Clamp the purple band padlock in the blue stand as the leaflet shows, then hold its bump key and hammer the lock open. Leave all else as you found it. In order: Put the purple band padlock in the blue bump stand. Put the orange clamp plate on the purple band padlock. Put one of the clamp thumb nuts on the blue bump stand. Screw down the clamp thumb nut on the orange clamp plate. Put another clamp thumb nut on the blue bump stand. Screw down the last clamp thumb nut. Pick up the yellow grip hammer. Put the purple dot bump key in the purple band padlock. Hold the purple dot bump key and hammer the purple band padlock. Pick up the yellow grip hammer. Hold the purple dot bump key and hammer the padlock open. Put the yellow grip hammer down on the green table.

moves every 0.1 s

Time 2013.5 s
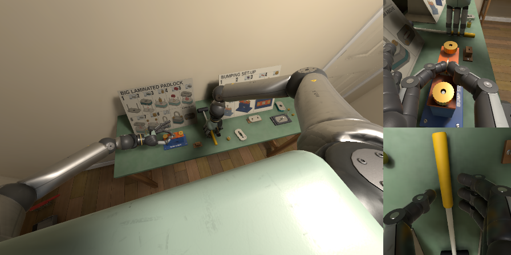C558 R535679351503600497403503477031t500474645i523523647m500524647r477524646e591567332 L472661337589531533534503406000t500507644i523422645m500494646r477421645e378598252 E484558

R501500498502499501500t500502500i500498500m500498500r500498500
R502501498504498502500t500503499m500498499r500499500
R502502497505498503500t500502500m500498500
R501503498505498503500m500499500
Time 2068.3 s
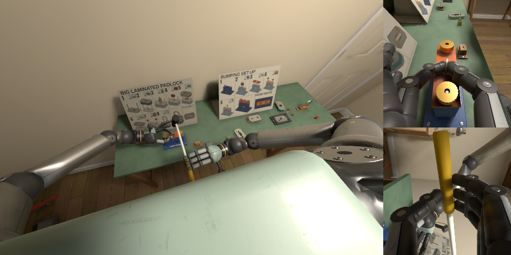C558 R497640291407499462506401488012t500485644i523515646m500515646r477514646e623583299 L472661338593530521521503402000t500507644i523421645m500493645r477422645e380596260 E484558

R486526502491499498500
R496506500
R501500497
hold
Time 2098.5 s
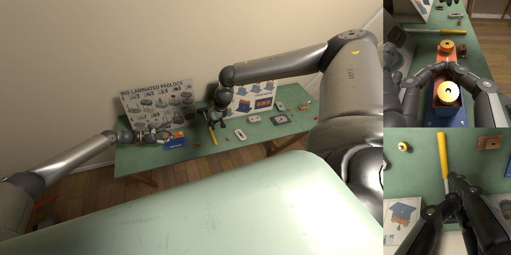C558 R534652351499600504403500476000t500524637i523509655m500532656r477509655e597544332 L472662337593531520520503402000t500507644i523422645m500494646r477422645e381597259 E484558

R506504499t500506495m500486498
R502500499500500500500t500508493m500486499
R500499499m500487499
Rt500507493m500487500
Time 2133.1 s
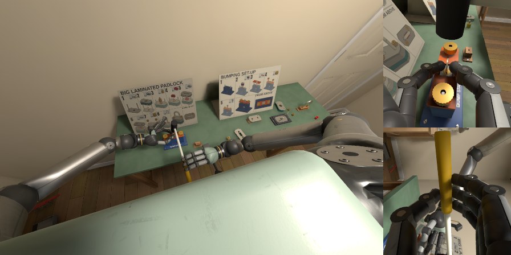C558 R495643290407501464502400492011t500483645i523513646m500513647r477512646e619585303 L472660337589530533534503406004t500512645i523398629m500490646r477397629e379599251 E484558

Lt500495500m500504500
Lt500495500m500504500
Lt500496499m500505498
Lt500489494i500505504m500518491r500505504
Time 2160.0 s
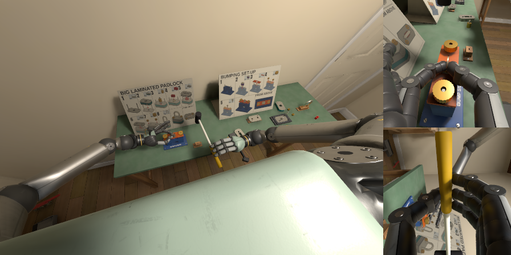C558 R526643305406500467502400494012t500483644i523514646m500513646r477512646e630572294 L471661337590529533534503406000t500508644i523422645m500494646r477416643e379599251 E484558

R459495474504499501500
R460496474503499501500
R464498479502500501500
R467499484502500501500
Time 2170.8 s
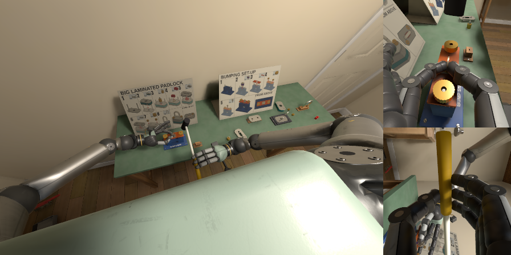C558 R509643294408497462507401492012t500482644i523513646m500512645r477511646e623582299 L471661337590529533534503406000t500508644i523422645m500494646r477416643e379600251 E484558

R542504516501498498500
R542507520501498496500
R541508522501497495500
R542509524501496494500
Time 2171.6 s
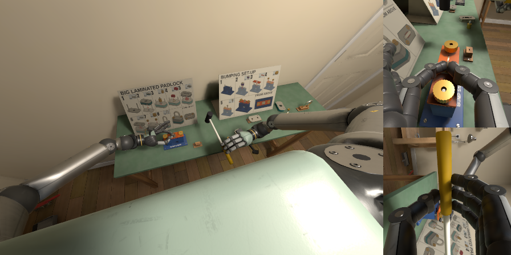C558 R546651314411510455493401492012t500482644i523513646m500512645r477511646e627571300 L471661337590529533534503406000t500508644i523422645m500494646r477416643e379600251 E484558

R530511531499497495500
R516510538498499496500
R502510545496501497500
R494510546495502498500e469518526
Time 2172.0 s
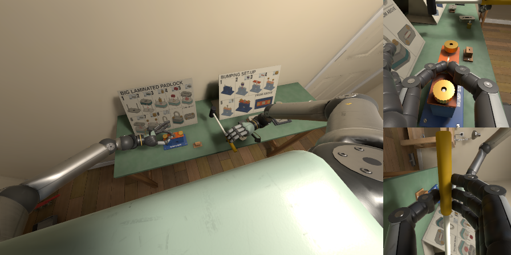C558 R552656332412513454487401497012t500482644i523513646m500512645r477511646e618573311 L471661337590529533534503406000t500508644i523422645m500494646r477416643e379600251 E484558

R490509547495503498500
R490509546495503498500
R490511543496503496500
R489515531500501491500
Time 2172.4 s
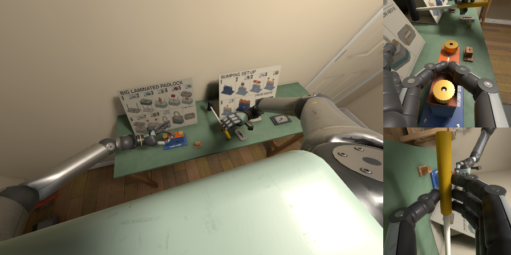C558 R548661351411515457482402505012t500482644i523513646m500512645r477511646e603582320 L471661337590529533534503406000t500508644i523422645m500494646r477416643e379599250 E484558

R489519517505500485500
R491518505508499483500
R492514498510499482500
R493511496512499483500
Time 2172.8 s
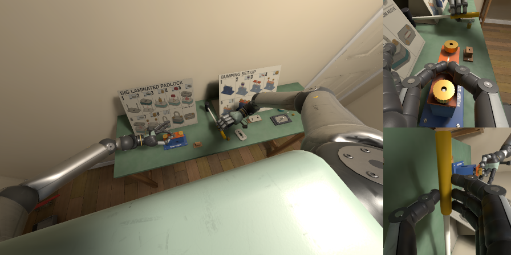C558 R545669354419541459458410493012t500482644i523513646m500512645r477511646e601578323 L471661337590529533534503406000t500508644i523422645m500494646r477416643e379600250 E484558

R493510496512498483500
R492509496511499483500
R492508497511499482500
R493507497510500481500
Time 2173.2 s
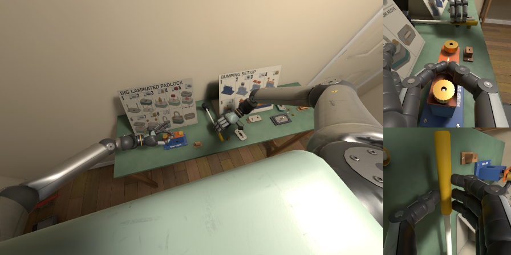C558 R542674353433566466437426479012t500483644i523513645m500512645r477511646e608570322 L471661337590529533534503406000t500508644i523422645m500494646r477416643e379600250 E484558

R492506497510500482500r500493497
R492506496509500482500
R492505497508501481500
R492504497507501480500e488491512
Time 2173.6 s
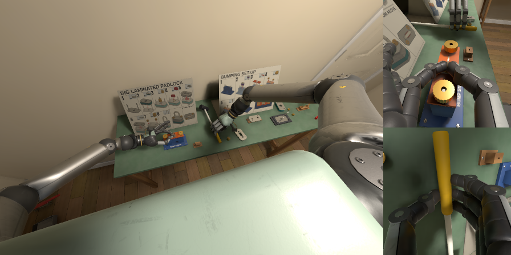C558 R539677352455586476419449472012t500483644i523513645m500513645r477512646e609566322 L471661337590529533534503406000t500508644i523422645m500494646r477416643e379600250 E484558

R492503497506501481500e483492515
R492503497506501481500
R493503497505501481500
R493502497504501482500
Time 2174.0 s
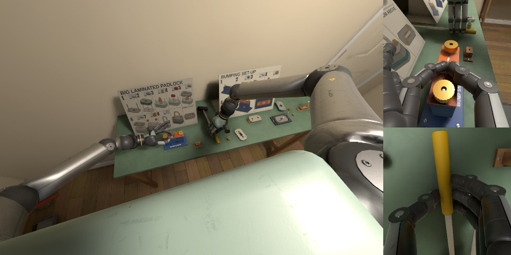C558 R537679352481597484408476470012t500483644i523513645m500513645r477512646e601563328 L472661337590529533534503406000t500508644i523422645m500494646r477416643e379599250 E484558

R494502497503501484500
R495501497502501485500
R496501498502501486500
R496500498502500488500
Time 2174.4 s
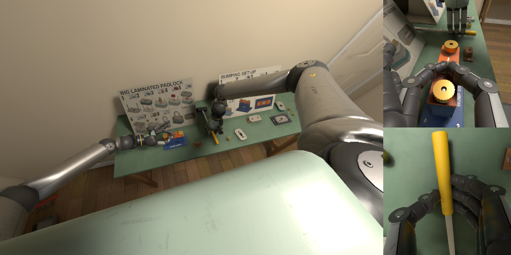C558 R535680351502599488405498470012t500483644i523513645m500513645r477512646e589563334 L472661337590529533534503406000t500508644i523422645m500494646r477416643e379599250 E484558

R497500498501500490500i500489496r500491496
R498500498501501493500
R499500498500501494500
hold
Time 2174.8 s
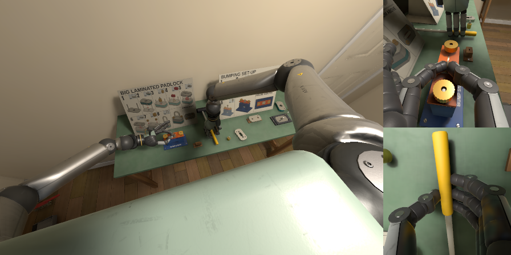C558 R535680351512599489405508471012t500483644i523513646m500513645r477512646e581564337 L472661337590529533534503406000t500508644i523422645m500494646r477416643e379599250 E484558

R500499499500500499500
hold
R500499499
hold
R499500499500501498500
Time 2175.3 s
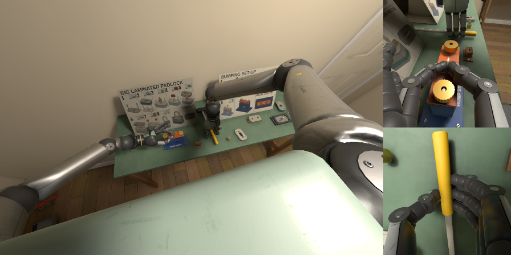C558 R535680351513599489405509471012t500483644i523513646m500513645r477512646e580564337 L472661337590529533534503406000t500508644i523422645m500494646r477416643e379599250 E484558

R499500499500502496500
R499500499501502494500
R499500499502503493500
R499500499501503492500
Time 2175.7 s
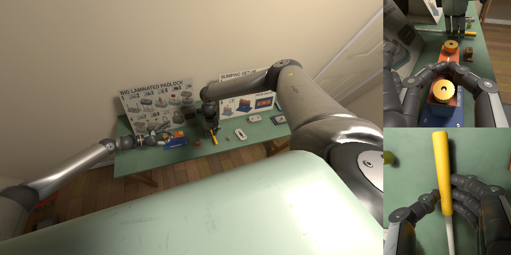C558 R534681351521597490405518475012t500483644i523513646m500513645r477512646e574565338 L472661337590529533534503406000t500508644i523422645m500494647r477416643e379599250 E484558

R499499500501503493500
R499500500501502495500
R500500499501502496500
hold
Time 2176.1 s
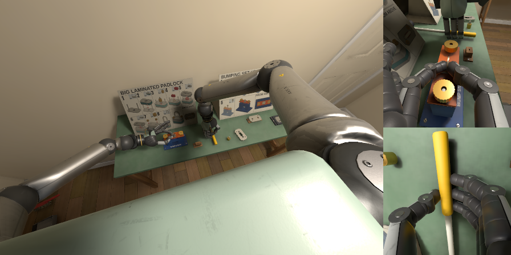C558 R534681351528596491406525478012t500483644i523513646m500513645r477512646e568566339 L472661337590529533534503406000t500508644i523422645m500494647r477416643e379599250 E484558

hold
hold
Rt500510496i500494498m500495498r500496499
Rt500499500i500499500m500499500r500499500
Ri500501500m500501500r500501500
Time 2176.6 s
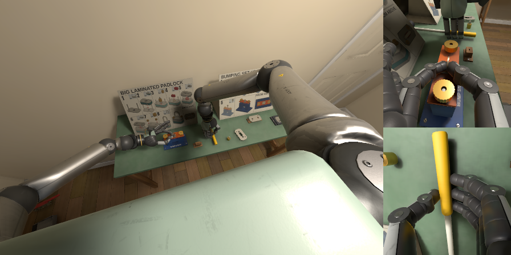C558 R534681351528596491406525478014t500481645i523513646m500513646r477512646e568566339 L472661337590529533534503406000t500508644i523422645m500494647r477416643e379599250 E484558

hold
Rt500501499i500502500m500502500r500502500
Rt500500499i500502500r500502500
Rt500496500i500505500m500505500r500507501
Rt500492500i500508500m500508500r500513501
Ri500508500r500515501
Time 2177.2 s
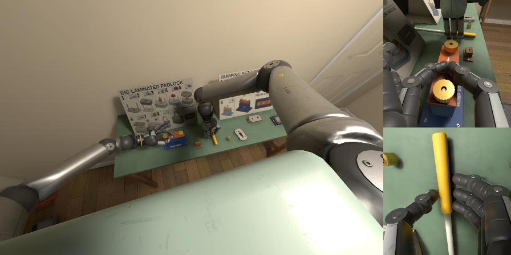C558 R534681351528595490406526478023t500477644i523518646m500518646r477515645e568566339 L472661337590529533534503406000t500508644i523422645m500494647r477416643e379599250 E484558

Rt500496501m500505501r500515502
Rt500500501m500503501r500514503
Rr500513503
Rt500501500r500513503
Rr500514503
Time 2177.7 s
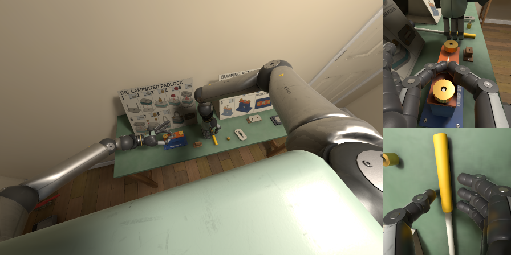C558 R534680352528595491406526478031t500474645i523524646m500523647r477521644e568566339 L472661337590529533534503406000t500508644i523422645m500494647r477416643e379600250 E484558

R499498499r500514504
R499493499r500514504e495494502
R500491499e497493502
hold
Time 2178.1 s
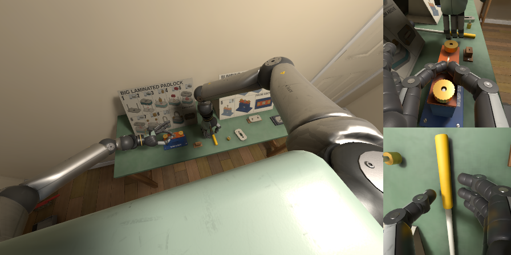C558 R534678351528595490406526478031t500475645i523524646m500524647r477534648e568564340 L472661337590528533534503406000t500508644i523422645m500494646r477416643e379599250 E484558

Rr500494499
Rr500490498
hold
Rr500495499
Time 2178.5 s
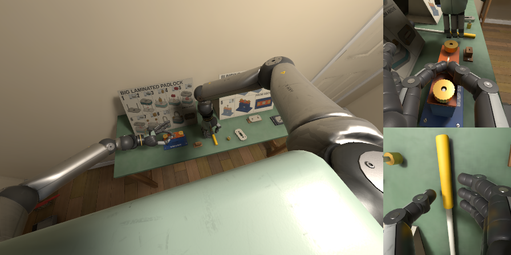C558 R534678351528595490406526478031t500475645i523524646m500524647r477526647e568564340 L472661337590529533534503406000t500508644i523422645m500494647r477416643e379599250 E484558

hold
R501499498
Rr500499500
hold
hold
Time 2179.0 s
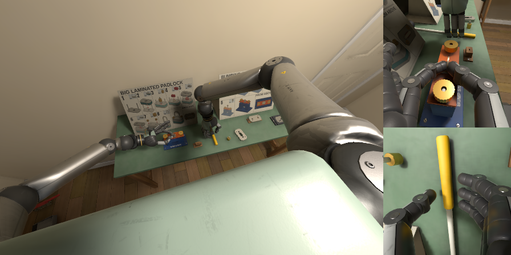C558 R534678351528595490406526478031t500475645i523524646m500524647r477524647e568564340 L472661337590529533534503406000t500508644i523422645m500494647r477416643e379599250 E484558

R501499499501499502500t500502500i500498500m500498500r500497500
R501500499503499505500t500504499i500499500r500498500
R502500499504499507500t500502500m500499500r500499500
R503501499504499509500t500502500m500499500r500499500
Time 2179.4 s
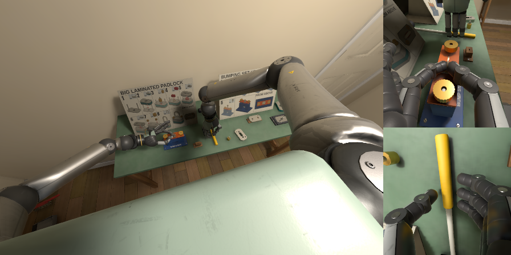C558 R535678351521598495404519477027t500477645i523523646m500522647r477523646e574563339 L472661337590529533534503406000t500508644i523422645m500494647r477416643e379599250 E484558

R503501499504499510500t500505499i500498500m500497500r500497500
R503501498505499510500t500499500i500499500m500499500r500499500
R503501498505498509500t500499500
R502501499504498508500m500501500
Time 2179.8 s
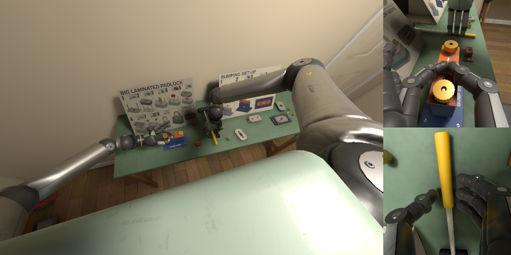C558 R535679351507600501403507476025t500478645i523522646m500521647r477521646e586562335 L472661337590529533534503406000t500508644i523422645m500494647r477416643e379599250 E484558

R501501499503499507500
R501501499502499506500 Lm500522487
R501505499502500504500
R501508499501500502500
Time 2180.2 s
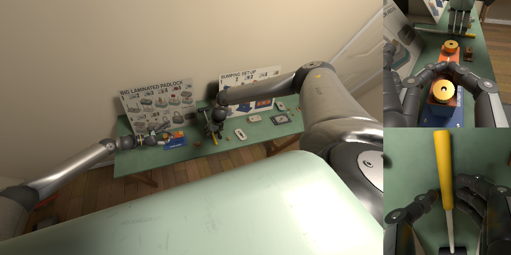C558 R536681351500600504403501475026t500477645i523522646m500521647r477521647e593563333 L472661337590529533534503406000t500508644i523422645m500494646r477416643e379600250 E484558

hold
R500501499
Ri500500501
hold
Rt500501500m500498500r500498500
Rt500504500i500497500m500495500r500495500
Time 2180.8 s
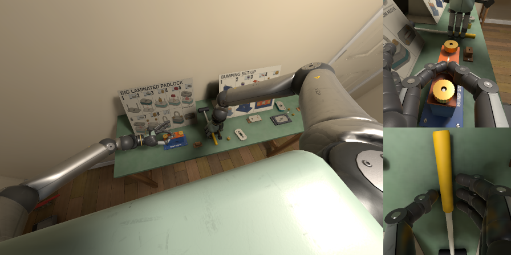C558 R536682351499600504403500475025t500478645i523521646m500520647r477520646e593564332 L472661337590529533534503406000t500508644i523422645m500494646r477416643e379600250 E484558

Ri500496500
R501500499501500500500t500504500i500496500m500495500r500495500
Rt500504500i500496500m500495500r500495500
Rt500504500i500496500m500495500r500495500
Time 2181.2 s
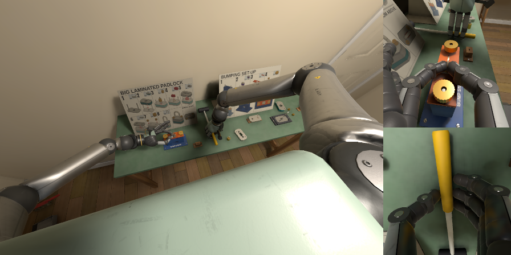C558 R536682351499600505403500475015t500482645i523517646m500515647r477515647e593564332 L472661337590529533534503406000t500508644i523422645m500494646r477416643e379600250 E484558

Rt500499500i500496500m500499500r500499500
Ri500496500
Ri500496500
Ri500496500
Ri500499500
Rt500509497i500497499m500495498r500495498
Rt500517493i500493497m500491496r500491496
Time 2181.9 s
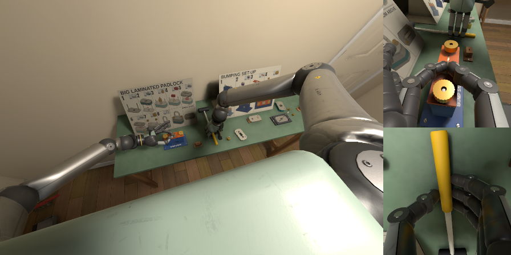C558 R536682351499600505403500475014t500482644i523514646m500514646r477514646e593564332 L472661337590529533534503406000t500508644i523422645m500494646r477416643e379600250 E484558

Rt500523489i500489495m500488495r500488495
Rt500521491
Rt500520491m500488496r500488496
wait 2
R500498499499500503500
R500496500498501506500
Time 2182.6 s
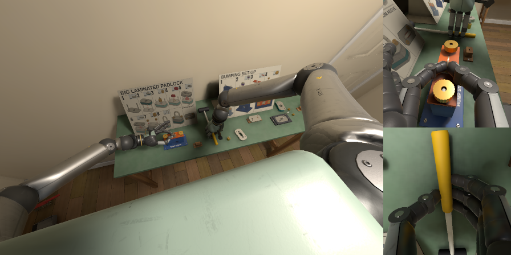C558 R536682351496600504403498475012t500483644i523513646m500513646r477513646e594564332 L472661337590529533534503406000t500508644i523422645m500494646r477416643e379599250 E484558

R502495500498501510500
R503496500498500513500
R505497500497499516500
R505496500497499518500
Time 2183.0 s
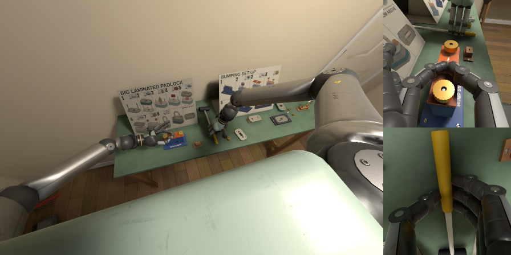C558 R537681352476597500406477476012t500483644i523513646m500513646r477513646e605563325 L472661337590529533534503406000t500508644i523422645m500494646r477416643e379599250 E484558

R506495501497500519500e524499482
R507496501496500519500
R507496502495499520500
R507496501495499520500
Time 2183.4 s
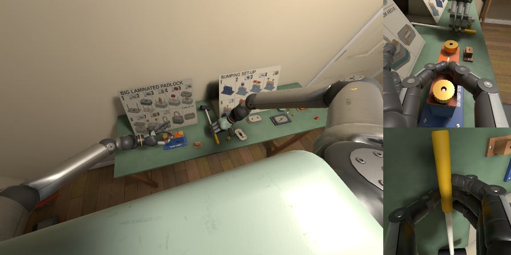C558 R539679353450586493417449478012t500483644i523513646m500513646r477513646e614564318 L472661337590529533534503406000t500508644i523422645m500494646r477416643e379600251 E484558

R507494501495499520500
R507494500494499519500
R507493501493500518500
R507493501492500518500
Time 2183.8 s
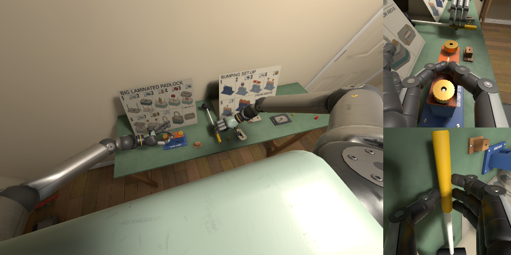C558 R541676353428567485435426484012t500483644i523513646m500513646r477513646e617568314 L471661337590529533534503406000t500508644i523422645m500494646r477416643e379600250 E484558

R506493501492500518500
R506492501492500517500
R506490501491501517500
R505489501490501517500
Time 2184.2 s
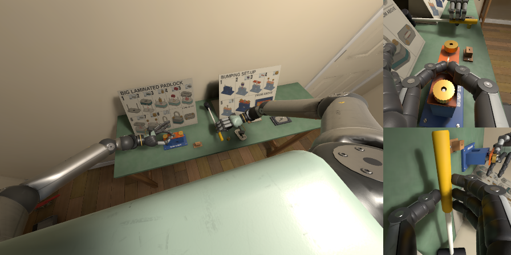C558 R544672354413544478456410495012t500483644i523513646m500513646r477513646e615575313 L471661337590529533534503406000t500508644i523422645m500494646r477416643e379600250 E484558

R505489501489501517500
R505488501489502517500
R505486500490502517500
R505483498492502517500
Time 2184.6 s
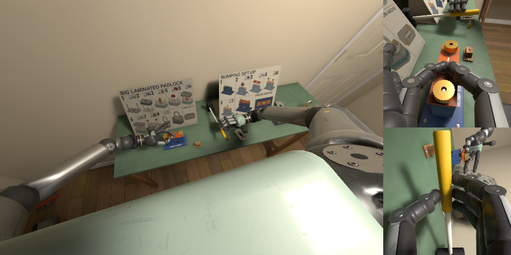C558 R546666355405517476480403511012t500483644i523514646m500513646r477512646e610586312 L471661337590529533534503406000t500508644i523422645m500494646r477416643e379600250 E484558

R505478488495501515500
R505474477498500513500
R505474467502499509500
R504477459505498505500
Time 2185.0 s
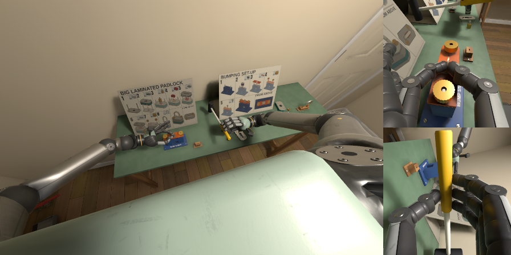C558 R548656344403501475496401513012t500483644i523514646m500513646r477512646e617586304 L471661337590529533534503406000t500508644i523422645m500494646r477416643e379600250 E484558

R503479459506497502500
R501482463505497502500
R501484467505498502500
R501486471505498501500
